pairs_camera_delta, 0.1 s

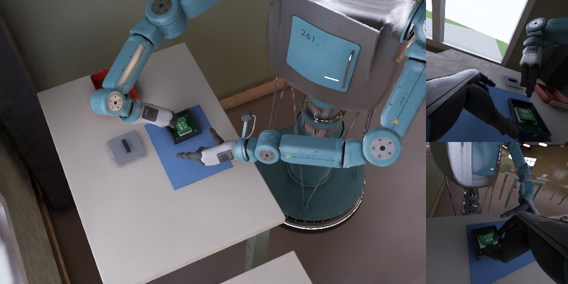R -133 -64 1559, 14 13 98, 95 25 -17, 12, tips 15 28 124, 16 65 126, 6 43 74. L -47 4 1537, -57 -30 77, 74 -58 32, 72, tips 16 12 123, 16 -106 124, 6 -44 74. Base. Camera 1340, -2 -54 -84

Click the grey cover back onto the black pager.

R: position x=-16 y=+3 z=-1 rotation rx=+3.0 ry=+9.4 rz=+12.2 grip=+1 thumb thumb_x=+0 thumb_y=+0 thumb_z=+0 index index_x=+0 index_y=+1 index_z=+0 middle middle_x=+0 middle_y=+0 middle_z=+0 | L: position x=+0 y=+0 z=+0 grip=+1 thumb thumb_x=+1 thumb_y=+0 thumb_z=+0 index index_x=+0 index_y=+0 index_z=+0 middle middle_x=+0 middle_y=+0 middle_z=+0 | base forward=+0 left=+0 turn_left=+0.0
